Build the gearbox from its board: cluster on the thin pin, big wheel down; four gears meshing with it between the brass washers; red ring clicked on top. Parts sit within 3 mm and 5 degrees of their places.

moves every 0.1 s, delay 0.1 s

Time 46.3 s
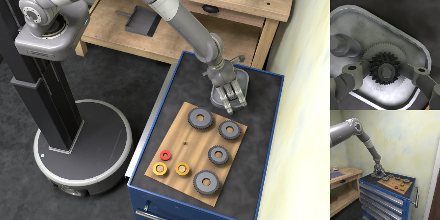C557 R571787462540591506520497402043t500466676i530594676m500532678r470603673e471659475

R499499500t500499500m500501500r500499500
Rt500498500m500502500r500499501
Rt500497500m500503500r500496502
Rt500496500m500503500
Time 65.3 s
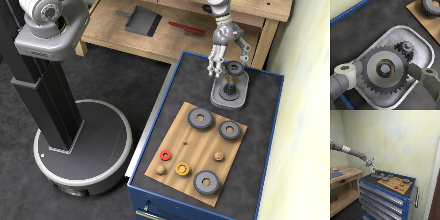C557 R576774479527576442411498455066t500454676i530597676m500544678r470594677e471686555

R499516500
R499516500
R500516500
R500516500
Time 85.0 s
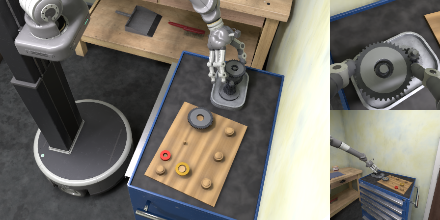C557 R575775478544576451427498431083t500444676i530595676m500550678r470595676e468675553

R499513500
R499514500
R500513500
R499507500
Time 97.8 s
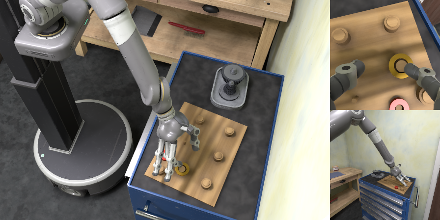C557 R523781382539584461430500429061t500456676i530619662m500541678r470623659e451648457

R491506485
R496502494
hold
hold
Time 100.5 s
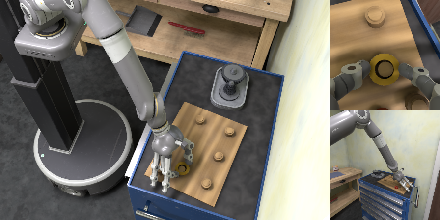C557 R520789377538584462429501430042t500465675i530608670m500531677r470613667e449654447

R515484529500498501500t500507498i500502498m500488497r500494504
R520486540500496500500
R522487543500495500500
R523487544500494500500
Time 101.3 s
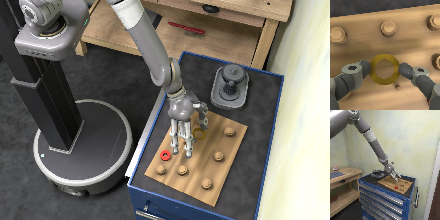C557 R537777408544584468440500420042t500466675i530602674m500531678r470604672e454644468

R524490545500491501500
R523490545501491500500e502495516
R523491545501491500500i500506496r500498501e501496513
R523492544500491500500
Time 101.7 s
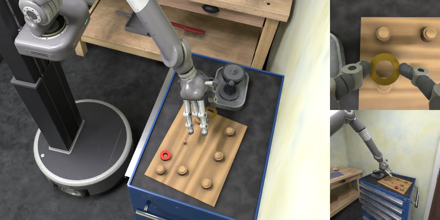C557 R548772428547584474452500412042t500466675i530602674m500531678r470603673e456641478

R524492545500491500500
R524492546500491500500r500498501
R524493545500491500500
R524495545501491500500
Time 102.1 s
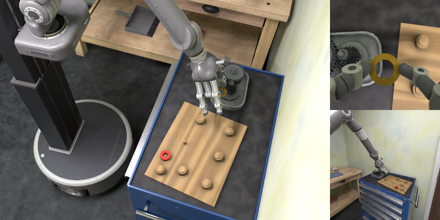C557 R559769448550584481465500406042t500466675i530603673m500531678r470601674e458641486

R524496545501491500500
R523499545500493499500
R521502542500494499500
R516506531500496500500
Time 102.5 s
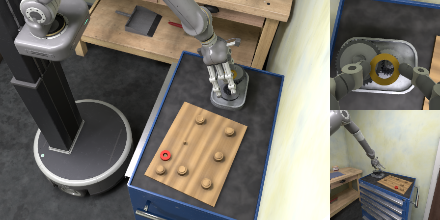C557 R570767468552584488477500403042t500466675i530603673m500531678r470600674e462643494

R510509518500497500500
R504507508
hold
hold
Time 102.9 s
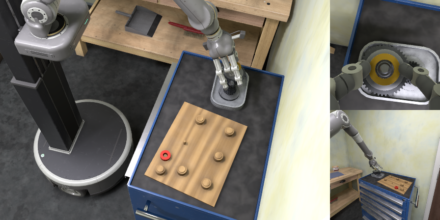C557 R575771478553585490482500402042t500466675i530603673m500531678r470600674e466647498

hold
R500504499
R500508498500500499500
R500510499
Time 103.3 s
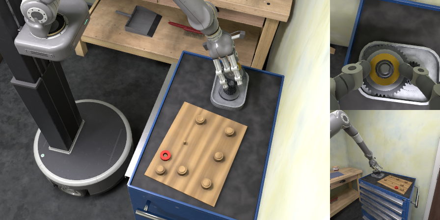C557 R575771478553584490482500402042t500466675i530603673m500531678r470600674e466647498

R499510500
R499507500
R500502500
hold
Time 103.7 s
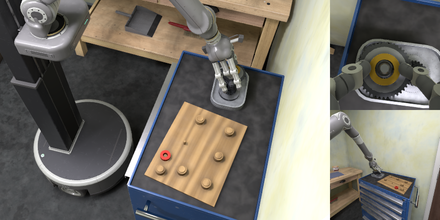C557 R575775478553584490482500402042t500466675i530603673m500531678r470600674e468649497

hold
R500500500t500505499i500504498m500491498r500499500
R500501500t500502500i500501499m500497500
Rt500499500i500499500m500501500r500501500
Rt500498500i500499501m500502500r500501500
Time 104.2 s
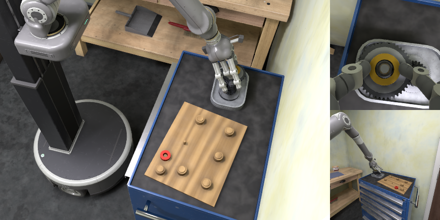C557 R575776478553584490482500402043t500465676i530605673m500531678r470599675e468649497

Rt500497500i500496502m500503500
Rt500496500m500504500
Rt500495500i500511493m500506500r500512493
Rt500499500i500516489m500500499r500517488
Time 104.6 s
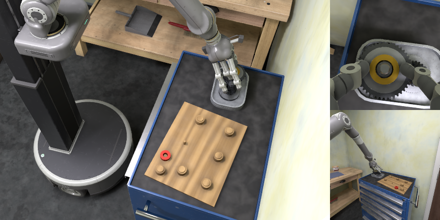C557 R575776478554584490482500402048t500463676i530600675m500535678r470600675e468649497

R500495500t500502500i500515490m500498500
R500488499i500510492r500509493
R493485491500501501500i500508493m500499500r500508493
R483488478501502502500i500506495r500507494
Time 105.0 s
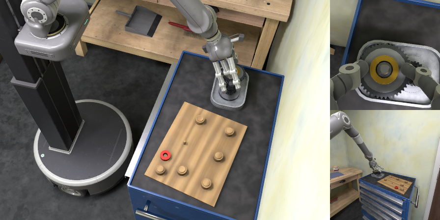C557 R575773477554584490481500402049t500462676i530618663m500535678r470613667e467648497

R475493468502504503500i500505496r500506495
R471498462503506505500i500505496e487490476
R471502462504507506500i500504496e489493476
R471504461504509507500r500505496e492496480
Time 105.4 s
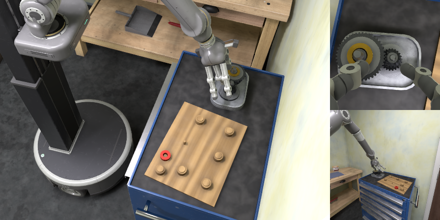C557 R565770465549587489475502403048t500463676i530622660m500535678r470617664e461642490

R471505461504509508500i500503497r500505496
R471506461504509508500i500503497r500505496
R471506461504509507500r500504496
R471507461503509507500r500503497
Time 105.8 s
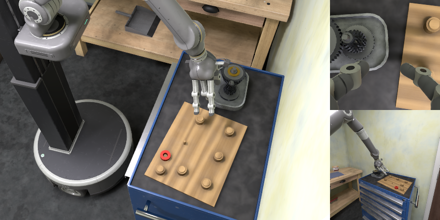C557 R551772448538592489462505408048t500463676i530621660m500535678r470622660e457641481

R471507461503509508500i500503497
R471507461504509508500
R471508461504509507500
R471508460504509507500i500503497
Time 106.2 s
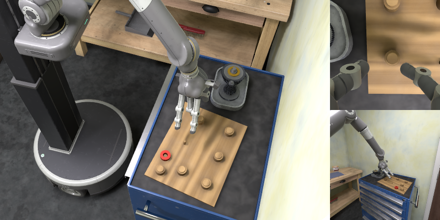C557 R537775431526596490449505414048t500463676i530619662m500535678r470624657e456642474

R471508461504509507500
R471508461504509507500i500503497
R471509461503509508500i500503497e501512479
R471509461503509508500i500503497e502515478
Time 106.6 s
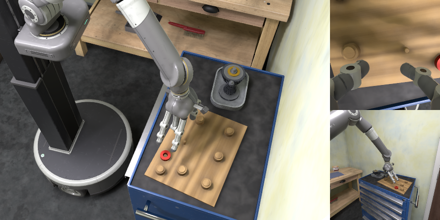C557 R524779413515599494437505423048t500463676i530618663m500535678r470624657e456646466

R472509462504509507500
R473510463503508506500i500505496
R477509469502507505500i500506495
R484507478502505503500
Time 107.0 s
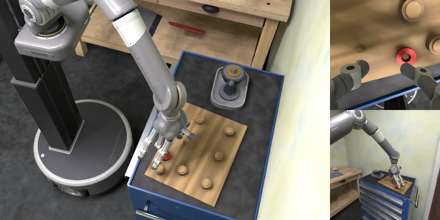C557 R511783397504600498426502432048t500463676i530616665m500535678r470624657e456653456

R492504488501502502500i500505496
R497502497i500505496
Ri500505496
R500500501i500503497
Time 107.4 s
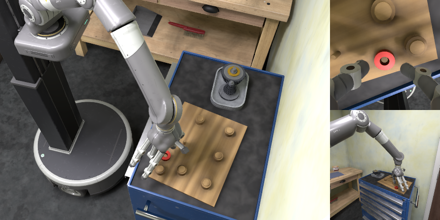C557 R506785390500600500423500436048t500463676i530621660m500535678r470624657e457657452

hold
R500506500
R500514502
R500517502
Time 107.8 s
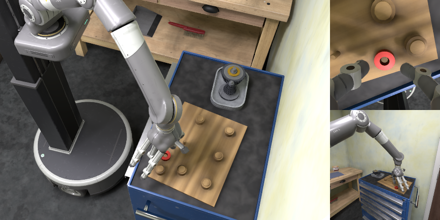C557 R506786390500600500423500436048t500463676i530624657m500535678r470624657e457657452

R499514501
R499508500
hold
R500501500
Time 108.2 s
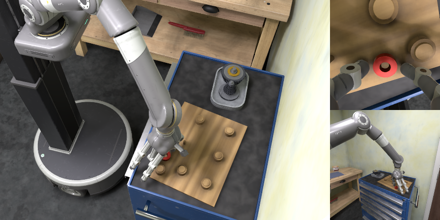C557 R505792391500600500424500436048t500463676i530624657m500535678r470624657e459660451

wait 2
Rt500509500m500491500
R501501499t500512500m500489500
Rt500512500m500488500
Rt500501500m500499500
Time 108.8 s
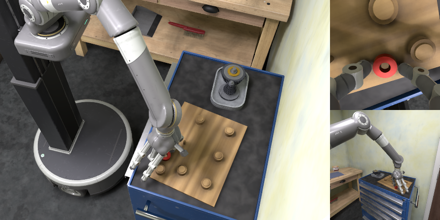C557 R506792391500600500424500436037t500469676i530624657m500529678r470624657e459660451

Rt500508497i500497503m500486495r500496503
Rt500516493i500493506m500474489r500493506
Rt500522491m500466485r500492506
Ri500492506m500468487r500492506
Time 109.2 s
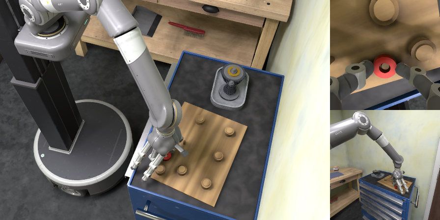C557 R506792391500600500424500436031t500471676i530622659m500526677r470621660e459660450

R500496500t500522492i500492506m500467486r500492506
R500490500i500492506r500492505
R506486508i500492505r500492505
R515485520500498500500i500492505r500492505
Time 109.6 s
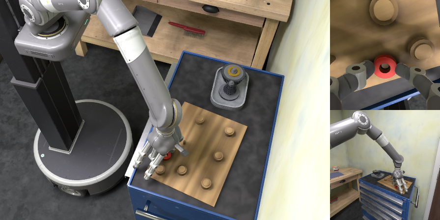C557 R506791391500600500423500436030t500472675i530612667m500525677r470611667e458659451

R525485530500495500500i500492505r500492505
R529486536500494500500i500492505r500492505
R530487539500492500500i500494503r500491504
R530487539500490500500
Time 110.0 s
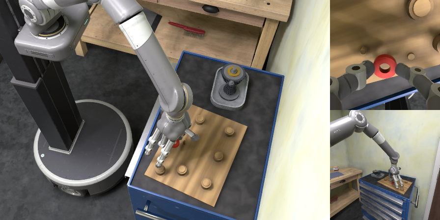C557 R515784402501600500427500431030t500472675i530603673m500525677r470602673e460655459

R530488539500490501500
R531489538500490500500i500497501m500468487r500498501
R531489538500489500500
R530489539500489500500i500496501e506500515
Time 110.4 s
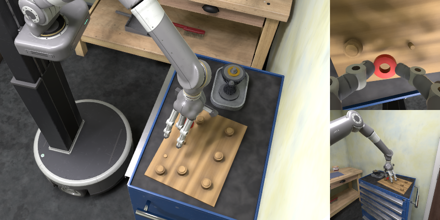C557 R530779420500600500439500421030t500472675i530598675m500525677r470595676e464653468

R530490539500490500500
R530490539501490500500
R531490540501489500500
R531491539500490500500
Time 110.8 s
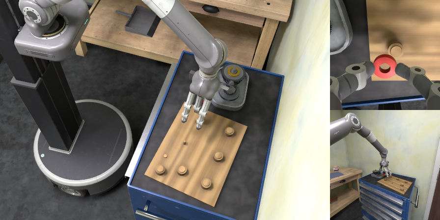C557 R543774437500600500453500412030t500472675i530594676m500525677r470594676e468654476

R530492539500490500500
R530492539500489499500
R531492539500489499500
R531492539500490500500
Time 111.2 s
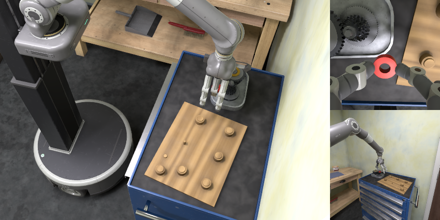C557 R557770454500600500468500405030t500472675i530594676m500525677r470594676e473658483

R531494538501491500500
R530496537501491500500
R524498531500493499500
R516502522500496499500
